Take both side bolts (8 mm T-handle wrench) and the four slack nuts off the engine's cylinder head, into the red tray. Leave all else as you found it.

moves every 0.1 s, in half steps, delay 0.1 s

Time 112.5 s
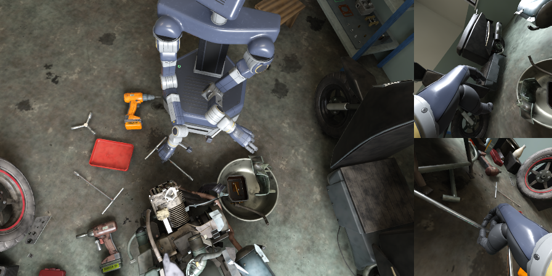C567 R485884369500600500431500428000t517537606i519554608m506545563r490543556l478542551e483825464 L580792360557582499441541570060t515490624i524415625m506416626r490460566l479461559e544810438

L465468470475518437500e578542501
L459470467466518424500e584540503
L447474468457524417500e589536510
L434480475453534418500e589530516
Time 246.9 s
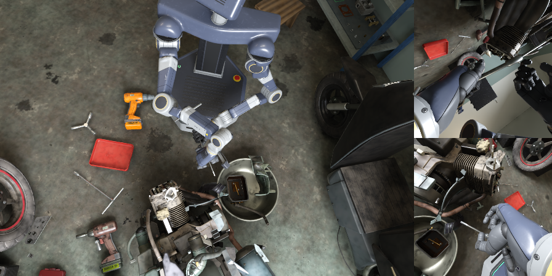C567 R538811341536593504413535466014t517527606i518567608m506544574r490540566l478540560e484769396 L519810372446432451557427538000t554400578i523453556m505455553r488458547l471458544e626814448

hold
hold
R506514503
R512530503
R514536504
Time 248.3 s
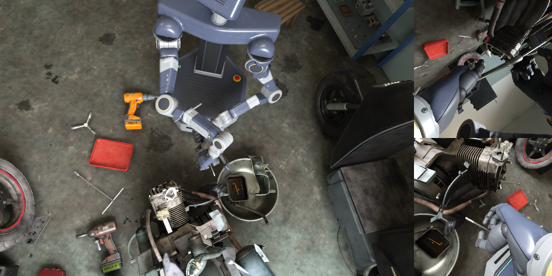C567 R541819341536593504413535466007t518531606i518563608m506544574r490540566l478540560e487772397 L519810372446432451557427538000t554400578i523453556m505455553r488458547l471458544e626814448

Ri501495500
Rt500502500i501495500
Rt500503500i500495500
R500500500t500503500i500495500
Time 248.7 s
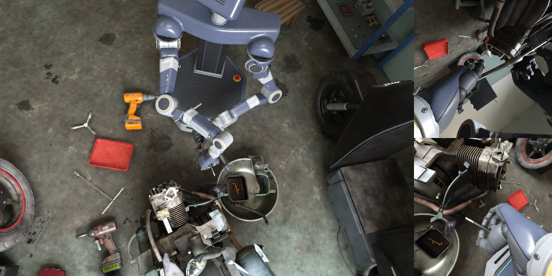C567 R541819341536593504413535466002t518534606i519557608m506544574r490540566l478540560e487772397 L519810372446432451557427538000t554400578i523453556m505455553r488458547l471458544e626814448

Rt500503500i501495500
Rt500503500
Rt500503500i500500499
Rt500503500
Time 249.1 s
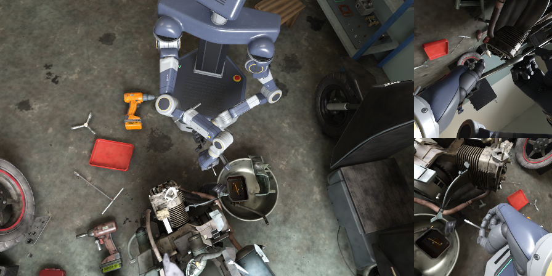C567 R541819341536593504413535466000t518537607i520553609m506544574r490540566l478540560e487772397 L520810372446432450557427538000t554400578i523453556m505455553r488458547l471458544e626814449

Rt500500499i500496498r500500499
Rt500501498i501493497m500499497r500500497l501500498
Rt501504497i502491496m500500497
Rm500500497r500500497l501500497
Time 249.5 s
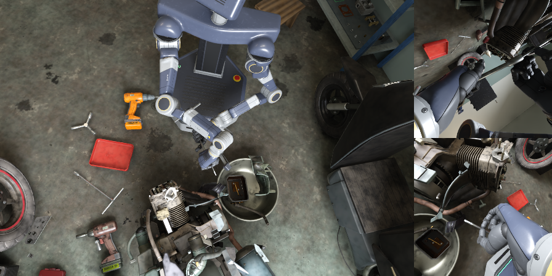C567 R541819341536593504413535466000t518537606i519552608m506543573r490540564l479540559e487772397 L519810372446432450557427538000t554400578i523453556m505455553r488458547l471458544e626814449

Rt500506497m500500497r500500497
Rt500507497i499494496m500500497r500500497l501500498
Rm500500497r500500497l500500498
hold
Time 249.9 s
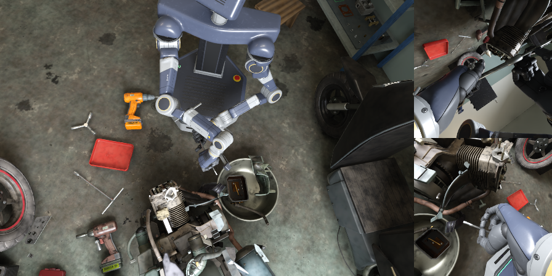C567 R542819341536593504413535466000t517537606i521551608m506544569r490540561l479540556e487772397 L519810372446432451557427538000t554400578i523453556m505455553r488458547l471458544e626814448

Rm500500497r500501497l500500498 L500498500
R498498502 L497498506
Rt502506497m500500497r500501498l500501498 L492500519
L489502529
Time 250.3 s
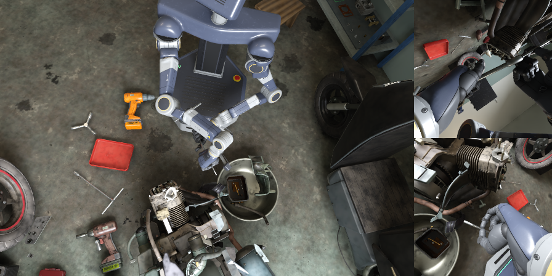C567 R541819341536593504413535466000t517537606i521551608m506544565r490541558l479540553e487772397 L519810373446432450557427538000t554400578i523453556m505455553r488458547l471458544e626814449

Rm500501498r500501498l500501498 L487502531
R488496501498502500500 L489500523
R466490500494502499500
R437482501488504499500r499501499l500501499e431512506
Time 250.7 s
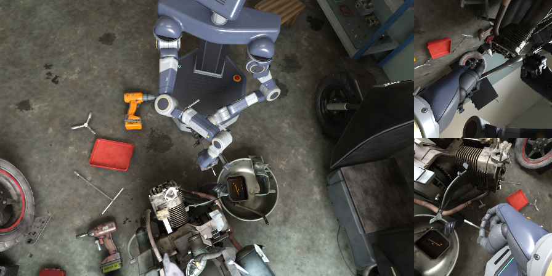C567 R540818341536593502413535466000t518537606i521551608m506545563r490542556l478541551e486773397 L517810378446432450557427538000t554400578i523453556m505455553r488458547l471458544e625815452

R413476503484504496500e406516514
R397472503482504496500e399520523
R393472502482506498500e402518531
R395474503482506498500e408514536
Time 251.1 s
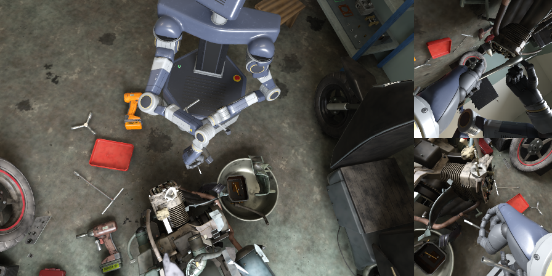C567 R520813341538592490412533465000t518537606i521551608m506545563r489543555l478542550e467776400 L517810378446432451557427538000t554400578i523453556m505455553r488458547l471458544e625815452

R395476505482506498500e413514543
R397480505484506498500e420516548
R401486507484506500500e428516552
R406496512488506501500
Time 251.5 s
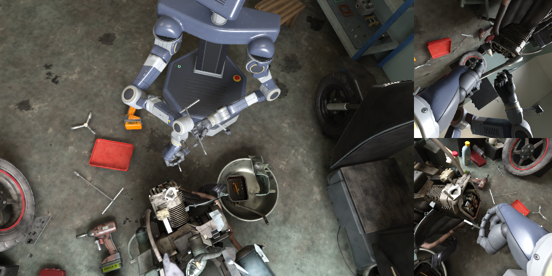C567 R497808341539589476411529465000t518537606i521551608m506545563r489543555l478542550e448780410 L517811378446432451557427538000t554400578i523453556m505455553r488458547l471458544e625815452

R410504514490504501500
R414514517492504503500e451522559
R417522519493506505500e457520560
R421532524497506506500e465522561
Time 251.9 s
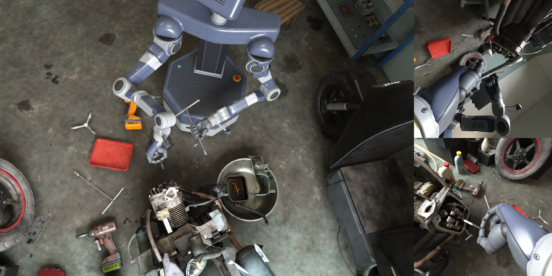C567 R477810344536587468409525466000t518537606i521551608m506545563r489543555l478542550e435784423 L517811378446432451557427538000t554400578i523453556m505455553r488458547l471458544e625815452

R425540526499506506500e471524561
R430550531501506506500e477526560
R436560533503506508500e483528561
R438568537505506511500e489526559
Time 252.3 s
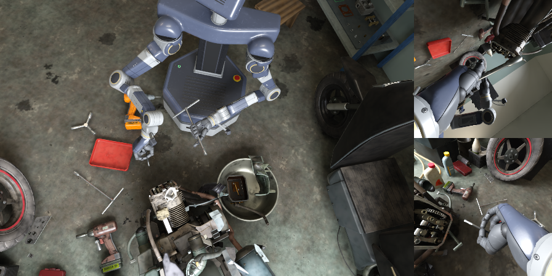C567 R461820350531589466407521470000t518537606i521551608m506545563r489543555l478542550e429790436 L517811378446432451557427538000t554400578i523453556m505455553r488458547l471458544e625815452

R439574540507506511500e494524556
R441578540509506509500e496524552
R443578540509506509500e499522548
R443578540509506511500e501518546
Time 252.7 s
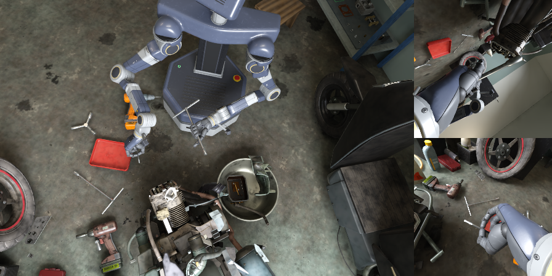C567 R448837358523593470404516475000t518537606i521551608m506545563r489543555l478542550e427795449 L517811378446432451557427538000t554400578i523453556m505455553r488458547l471458544e625815452

R443578540509506511500e503516543
R443578540509506511500e506516539
R443580540509506511500e506514533
R443580540509506511500e507512529
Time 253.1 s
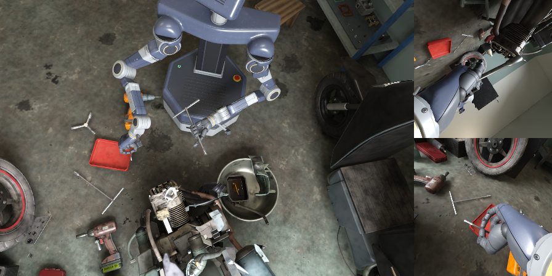C567 R435855367515596476402510480000t518537606i521551608m506545563r489543555l478542550e428799458 L517811378446432451557427538000t554400578i523453556m505455553r488458547l471458544e625815452

R441578540509506511500e508512523
R443578540509506509500e508512517
R445580538509506509500e511512511
R454584533507506509500e514514502
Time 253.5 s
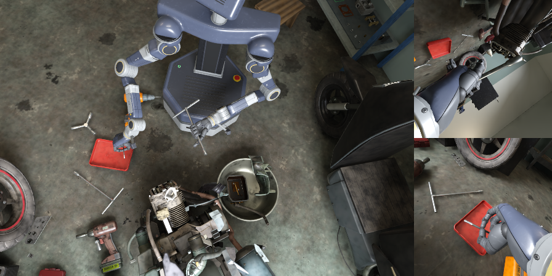C567 R422873376507598482401504485000t518537606i521551608m506545563r489543555l478542550e429802464 L517811378446432451557427538000t554400578i523453556m505455553r488458547l471458544e625815452

R467590525505504507500e519518490
R478594514504502504500t502507496e526522479
R489600507e532524465
R498592504e533520459
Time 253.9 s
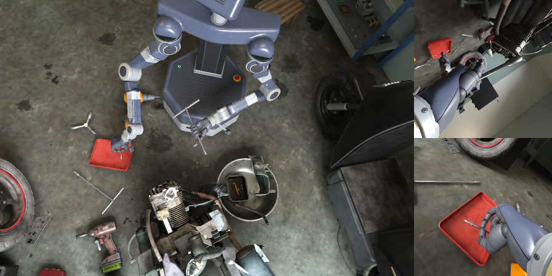C567 R415894381503599486401501487000t518537606i521551608m506545563r489543555l478542550e434806462 L517811378446432451557427538000t554400578i523453556m505455553r488458547l471458544e625815452

R500574502e530516461
R500550500e524510468
R500528500
R500512500
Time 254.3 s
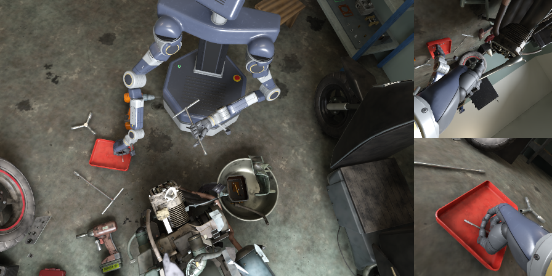C567 R415909381503599486401501487000t518537606i521551608m506545563r489543555l478542550e440809454 L517811378446432451557427538000t554400578i523453556m505455553r488458547l471458544e625815452

hold
hold
Rt502505498i500495497
Rt501502499i500498499
